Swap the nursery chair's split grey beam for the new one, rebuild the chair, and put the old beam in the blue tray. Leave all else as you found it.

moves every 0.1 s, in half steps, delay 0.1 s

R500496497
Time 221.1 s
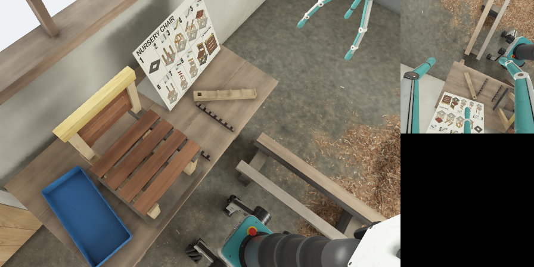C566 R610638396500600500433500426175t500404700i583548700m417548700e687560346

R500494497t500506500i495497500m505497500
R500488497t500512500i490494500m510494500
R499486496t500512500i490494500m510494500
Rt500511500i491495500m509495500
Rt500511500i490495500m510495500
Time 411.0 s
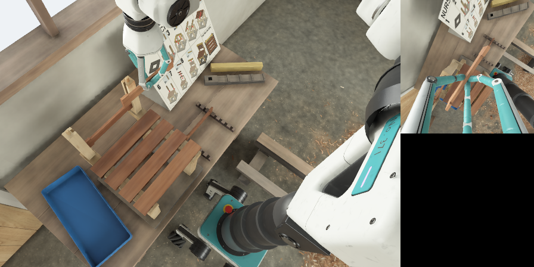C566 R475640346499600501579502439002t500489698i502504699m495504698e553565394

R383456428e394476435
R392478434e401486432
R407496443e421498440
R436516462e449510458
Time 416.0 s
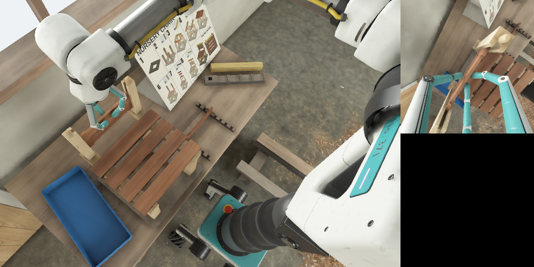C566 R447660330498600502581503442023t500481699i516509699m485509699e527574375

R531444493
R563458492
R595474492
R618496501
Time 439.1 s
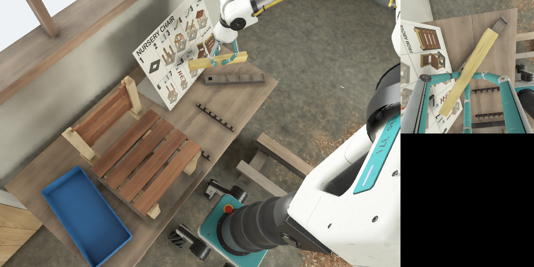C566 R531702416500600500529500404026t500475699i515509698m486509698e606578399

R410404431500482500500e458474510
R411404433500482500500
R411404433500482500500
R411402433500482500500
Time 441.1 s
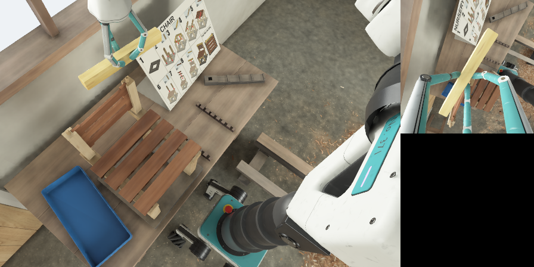C566 R460632356500600500572500430026t500475699i515509698m486509698e545554390

R446474371500484500500e416488439
R455496387501486502500e430498446
R464516408
R479530442
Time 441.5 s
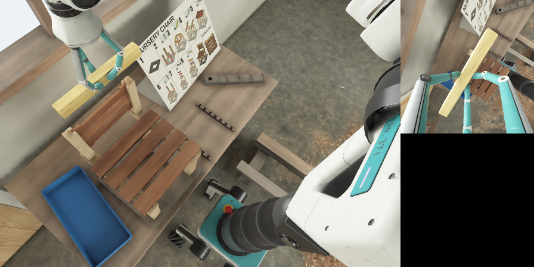C566 R451627336500600500578500438026t500475699i515509698m486509698e531551380

R491536470498498501500
R499526488t500516495m501490498
R502514496
hold
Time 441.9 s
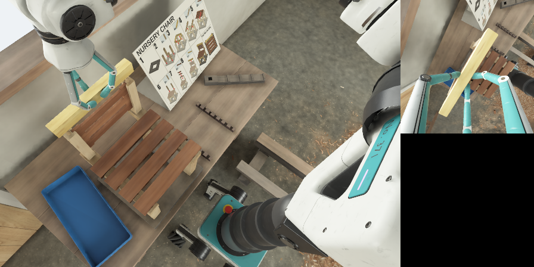C566 R448633328500600500580500439026t500475699i515509698m486509698e526555376

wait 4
R500498497
hold
hold
R500502497
R500506497502500499500
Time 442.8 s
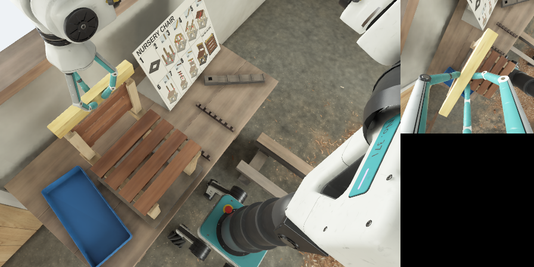C566 R448634328500600499580500439026t500475699i515509698m486509698e527555376

R500510497
R500510497502502499500
R502510496502502499500
R502510496
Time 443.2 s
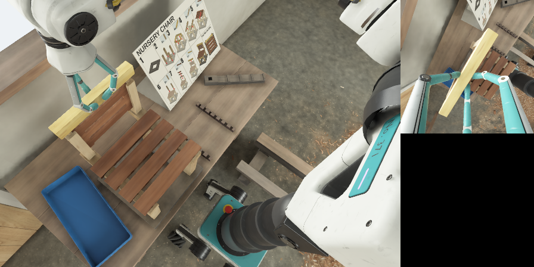C566 R448636329500600500579500439026t500475699i515509698m486509698e526556376

R502512496
R500512497
R500512497
R500510497
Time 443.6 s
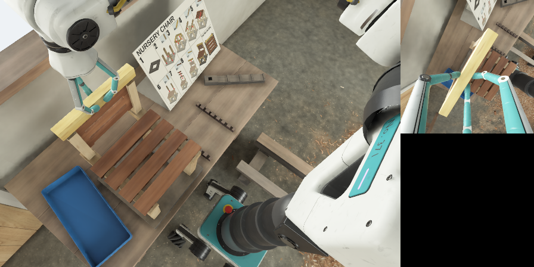C566 R448638329501600500579500439026t500475699i515509698m485509698e526558376

R500512497
R500512497
hold
hold
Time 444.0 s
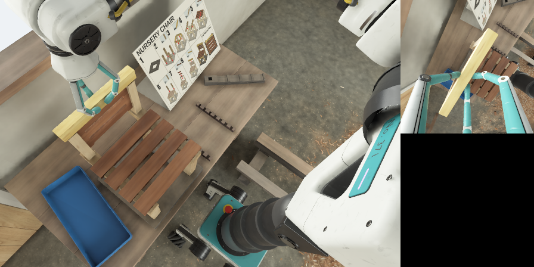C566 R448640329501600500579500439026t500475699i515509698m485509698e526559376

R502502496
hold
hold
R499502498t500510498i499494499m501493499
R497502500t500502500i500499500m500498500
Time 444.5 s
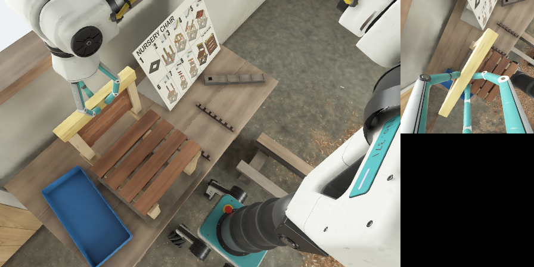C566 R448641329500600501579500439026t500475699i515509698m486509698e526559376

Rt500499500i501500500m499500500
R497502500t500499500i502501500m498501500
Rt500499500i503501500
Rt500498500i503501500m497501500
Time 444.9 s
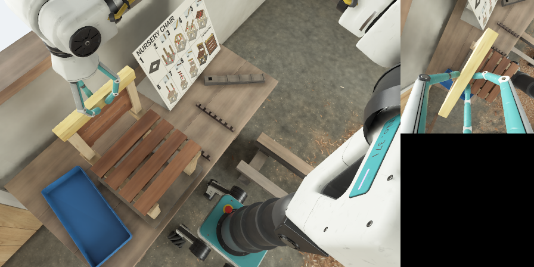C566 R448641329501600500579500439030t500473699i516510698m484510699e526559376

Rt500494500i509504501m491504501
Rt500494500m489505501
Rt500497500i507504501m492504501
R500494497t500501500
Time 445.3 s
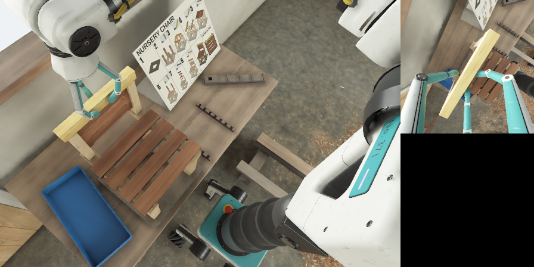C566 R448641329501600500579500439047t500467699i524514699m475515699e526559376

R500476497t500502500
R503456498t500502500
R513440508
R529438521500502500500t500497500i503502500m497501500e529464524
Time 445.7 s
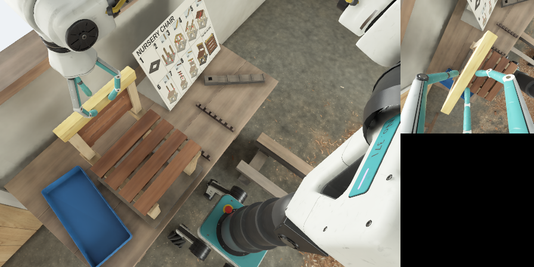C566 R448636330501600500579500439049t500469699i526515699m473516700e526557376

R555444547499508498500t500495500i505503500m495503500e555466544
R579458567499512498500t500495500e582476562
R597478583499516498500e600486569
R606496589502518499500
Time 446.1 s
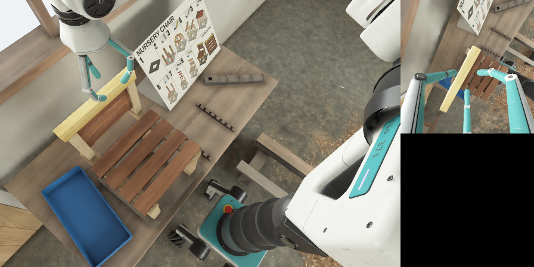C566 R457629337501600500576499435059t500464699i531518699m469518700e534552382

R608514591502520499500
R605530587502520499500
R602550582499518498500
R594568575499518498500
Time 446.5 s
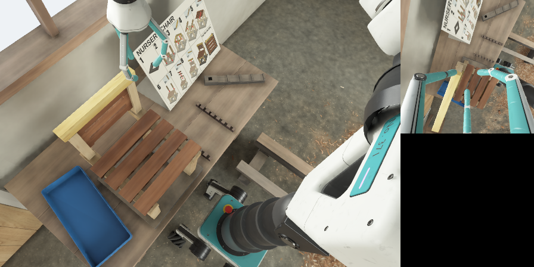C566 R474631353500600500569500427060t500464699i531518699m469518700e553553393

R588584570500518500500e602540531
R585594565502520499500
R582598562502520499500
R581602560502520499500
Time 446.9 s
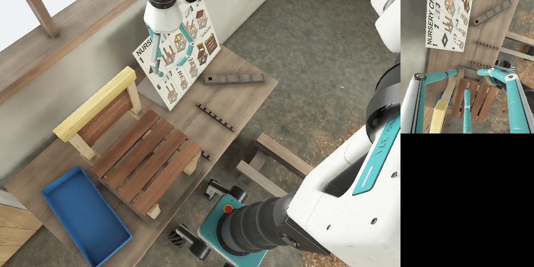C566 R489646365501600500560499420060t500464699i531518699m469518700e571559399

R580602561500518500500
R580602561500518500500
R582600562501518502500
R582598562503520500500
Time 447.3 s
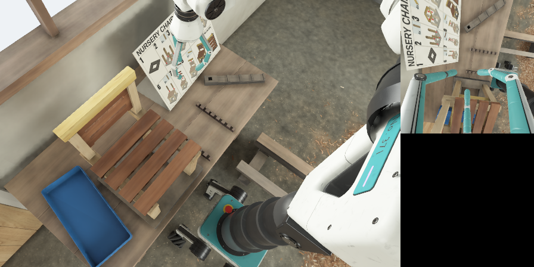C566 R504665377501600499550499414060t500464699i531518699m469518700e589569401

R582598562503520500500
R582596565502520499500e570520495
R582596565500518500500
R583596566501518502500
